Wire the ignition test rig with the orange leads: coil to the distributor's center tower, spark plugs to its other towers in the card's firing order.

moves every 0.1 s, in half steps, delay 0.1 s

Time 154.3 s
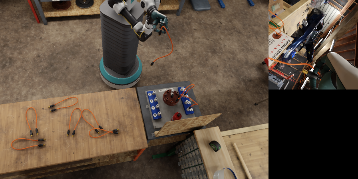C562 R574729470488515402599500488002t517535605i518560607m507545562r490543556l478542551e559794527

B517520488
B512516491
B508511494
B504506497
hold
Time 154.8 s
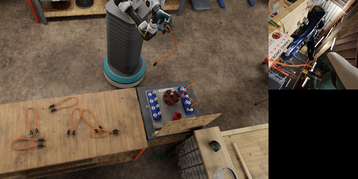C562 R578729471485515402599500485002t517535605i518560607m507545562r490543556l478542551e565794529

hold
hold
hold
hold
hold
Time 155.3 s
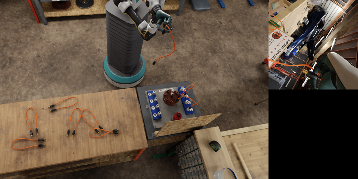C562 R578729471485515402599500485002t517535605i518560607m507545562r490543556l478542551e566794530

hold
hold
hold
R499496504
R501498506
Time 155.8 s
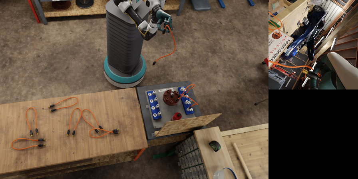C562 R578729471485515402599500485002t517535605i518560607m507545562r490543556l478542551e566794530

R501504506e497508498
R499514504e496520495
R500526503e498530493
R500534503e498538493
R500542503e496546495
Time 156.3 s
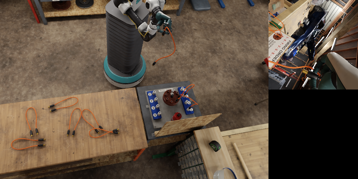C562 R578734471485515402599500485002t517535605i518560607m507545562r490543556l478542551e566798530

R499550504e494554495
R499546504e498552493
R499542504e500546493
R500538503500500500500e501542491
R500538503e501542491
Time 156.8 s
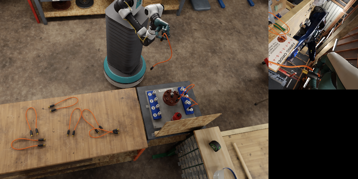C562 R578748471485515402599500485002t517535605i518560607m507545562r490543556l478542551e567813529

R499540504e501544491
R499542504e501548491
R500542503e501546491
R500538503e504542491
R501538506e504542491
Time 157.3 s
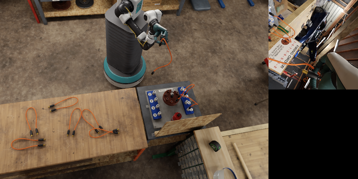C562 R579759471485515402599500485002t517535605i518560607m507545562r490543556l478542551e568823528

R501542506e503546490
R499542504e503546490
R499540504e504544488
R499538504t504525485e504542488
R500538503e504542488
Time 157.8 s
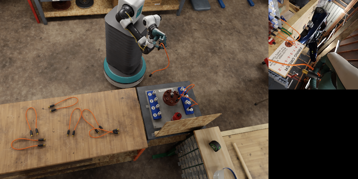C562 R579771471485515402599500485002t517535605i518560607m507545562r490543556l478542551e570834526

R499538504e505542486
R499540504e505544486
R499540504e506542485
R498536503e507540483
R496534505e510536483
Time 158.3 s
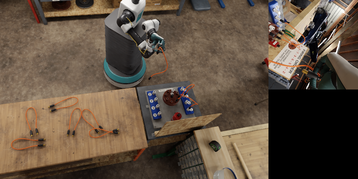C562 R579782471485515402599500485002t518535605i519559607m507545562r490543556l478542551e572845524

R496524505e512526484
R496512505e508516489
R495500506e500508493
Re495504496
hold
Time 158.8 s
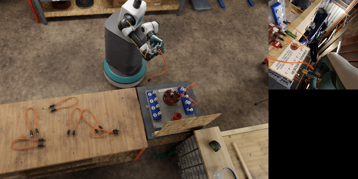C562 R578786471485515402599500485002t518535605i519559607m507545562r490543556l478542551e576850521

hold
hold
hold
hold
hold
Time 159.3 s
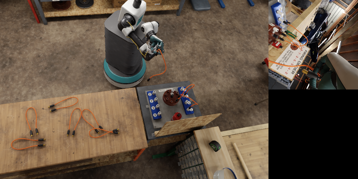C562 R578787471485515402599500485002t518535605i519559607m507545562r490543556l478542551e576850521

hold
hold
hold
hold
hold
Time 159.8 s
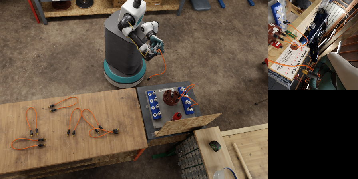C562 R578787471485515402599500485002t518535605i519559607m507545562r490543556l478542551e576850521

hold
hold
Ri508469469
hold
hold
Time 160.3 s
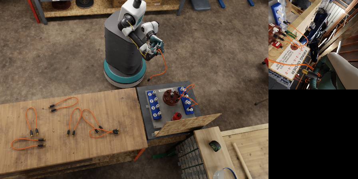C562 R578787471485515402599500485002t518535605i519559607m507545562r490543556l478542551e576850521

R512512507500500497500
R523528509
R535542513502500497500
R541550515504502495500
R545554516504502495500
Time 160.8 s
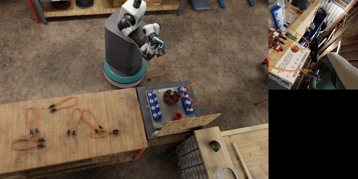C562 R584795473485517403599498485002t518535605i519559607m507545562r490543556l478542551e579859530

R547556514504500495500
R545556513504500495500
R538556513502500494500
R527562510
R512566507
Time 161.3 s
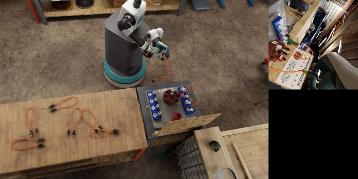C562 R594809476486520403599494484002t518535605i519559607m507545562r490543556l478542551e580870543

R502568504500500500500
R500572503
R500570503
R500570503
R500572503
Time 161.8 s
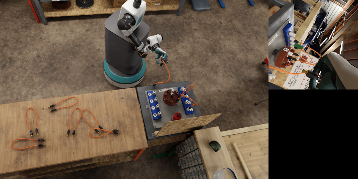C562 R595828476486520403599494484002t518535605i519559607m507545562r490543556l478542551e570886554

R500572503
R504562495
R509546481
R523512452496498502500
R533480425496496502500
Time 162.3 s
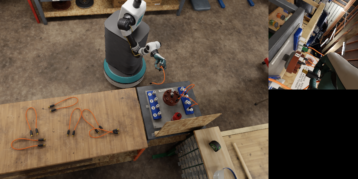C562 R598844471486519403599494485002t518535605i519559607m507545562r490543556l478542551e554896556

R538460407496494502500
R542458402496494502500
R542460402495494504500
R545462401
R546466400
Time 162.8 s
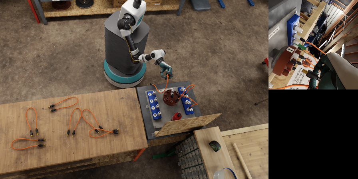C562 R607836448489516402599496489002t518535605i519559607m507545562r490543556l478542551e553887535

R547472398
R546486400501502498500
R543502407504504498500
R533522435505506496500
R520532465504506495500
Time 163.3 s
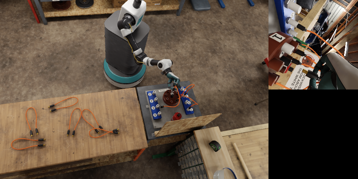C562 R619834422487519403599496486002t518535605i519559607m507545562r490543556l478542551e561871521

R510532490t503525486
R503520500
R499510504
hold
hold
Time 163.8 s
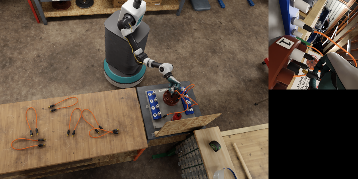C562 R620841419485520403598494484002t518535605i519559607m507545562r490543556l478542551e561870521

R500496503
hold
hold
hold
hold
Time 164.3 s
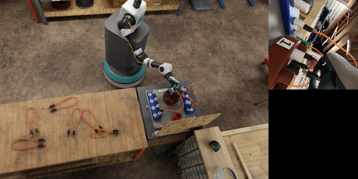C562 R621841418485520403599494484002t518535605i519559607m507545562r490543556l478542551e561870521

hold
hold
hold
R496500505502500501500
R496504505503500502500
R496508505
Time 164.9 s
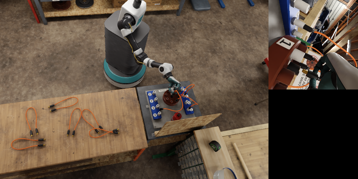C562 R620841419485520403599494484002t518535605i519559607m507545562r490543556l478542551e561870521

R498510503
R498510503
R498508503
hold
hold
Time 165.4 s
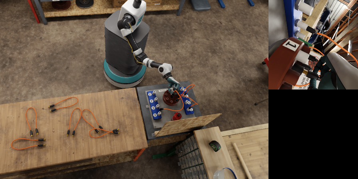C562 R620844419485521403599495484002t517535605i519559607m507545562r490543556l478542551e560871522

hold
hold
hold
hold
R502510501502500501500
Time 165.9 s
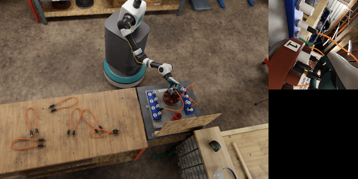C562 R620844419485521403599495484002t517535605i519559607m507545562r490543556l478542551e560871522

R502518501503500500500
R502522501
R501522498503500502500
R501516498
hold
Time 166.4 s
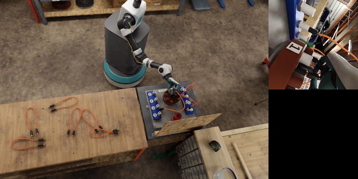C562 R620846419485522404599495484002t515535605i518560607m507545562r490543556l478542551e560871522

R499514502
hold
hold
hold
hold
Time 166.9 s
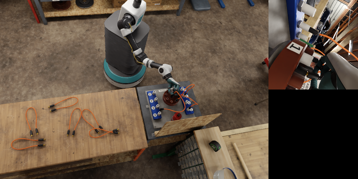C562 R620846418485522404599495484002t515536605i518560607m507545562r490543556l478542551e560871522

hold
Rt507525487
hold
R499514502
R498522503503500502500
R496530502
R496536502505500504500
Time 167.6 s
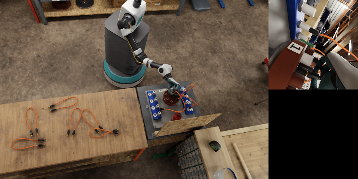C562 R620846419485522404599495484002t514537605i518561607m507545562r490543556l478542551e560871522

R497542500t508526479i508468476
hold
hold
Rt510525481i508467476
hold
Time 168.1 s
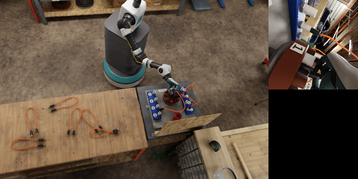C562 R620847419486523404599494484000t512539604i518562607m507545562r490543556l478542551e560872522

hold
R500540500
R499546502505500506500
R499550502
R500550500
hold
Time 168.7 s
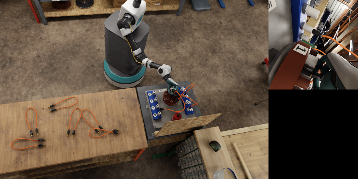C562 R620849419486523404599495484000t510539604i518562607m507545562r490543556l478542551e559873522

hold
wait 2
R502526501503500502500
R502510501502500501500
R500494503500500500500
R498480506497500500500
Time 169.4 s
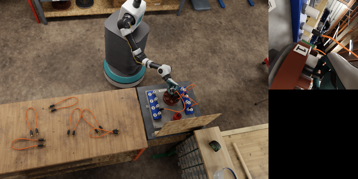C562 R620849419486524404599494484000t511539604i518562607m507545562r490543556l478542551e559873522

R497480508496500499500
hold
R499486509
hold
hold
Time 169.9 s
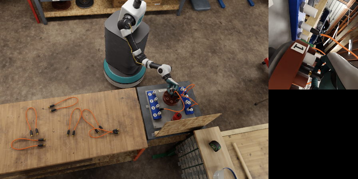C562 R619847419486523404599494484001t514538604i518562608m507545562r490543556l478542551e559873522

hold
hold
hold
hold
Rt507524481i508466474
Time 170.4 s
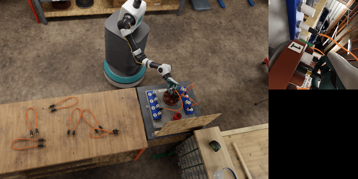C562 R619846419486522403598493484000t514538604i518562608m507545562r490543556l478542551e559873522

hold
hold
R502510501502500501500
R503520500503500502500
R504526498505500504500
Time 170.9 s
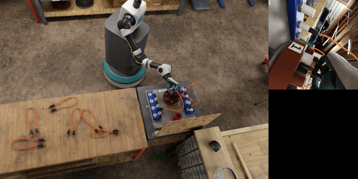C562 R619846419486522404599493484000t512539604i518562608m507545562r490543556l478542551e559873522

R503528500
R502520501
hold
R502518501
hold
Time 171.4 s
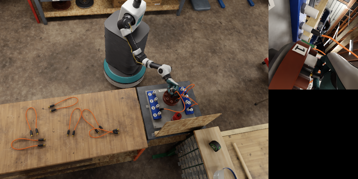C562 R620848419486524404599494484000t510539603i518562608m507545562r490543556l478542551e559872522

hold
hold
R500508503502500501500t506513493i504480490
R500498503500500500500t500501500i500499500
Rt500498500i500502500
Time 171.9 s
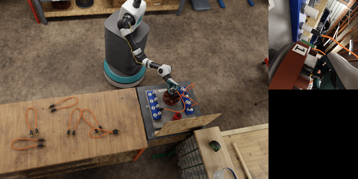C562 R620848419486524404599494484001t510537604i518561608m507545562r490543556l478542551e559872522

R496496502t500497500i499505500
R498494503498500503500t502493501i499505499m500499503r500499502l500499501
R498488503496500505500t506491503i500505500m500499506r500497503l501497503
R499482504494500505500t507494502i500501500r500498506l500499504
R498478503492500507500i500499500m499500506r500499504l500499503
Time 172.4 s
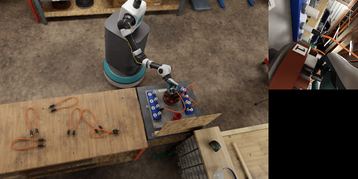C562 R620848419486523404599495484011t511530605i517567608m507544565r490542558l478541552e559873522

R500482503494500508500m499500505l501499506
R499486502495500506500i500499500m500499505r500500502
Rm500500502r500500502
Rt501500500m500500502r500500502
Rm500500501r500500502
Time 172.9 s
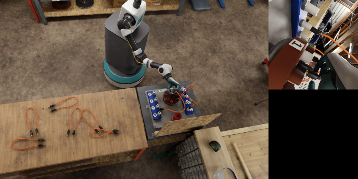C562 R620845418485518403599500485013t517527606i517567608m506544573r490540563l479539559e560872522

Rr500500502
Rr500500502
hold
hold
R497496500
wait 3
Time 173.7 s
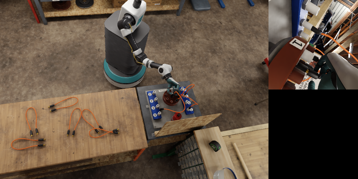C562 R619845418485518403599500485012t517528606i517567608m506544574r490540566l479539559e560872522

R499496504t500505500i501495500
R501496506499502502500
Ri500497500
Ri499501499
Rt500501500
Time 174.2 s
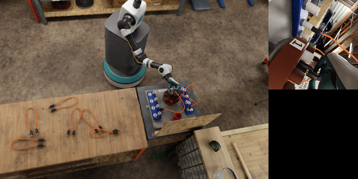C562 R620845418484518403599500484006t517532606i518563608m506544574r490540566l479539559e560872522

Rt500502500
Rt500503500i500501500
Rt500503500
Rt501504497i501494498
Rt502516490i503483491m500500497r500500498l500501498
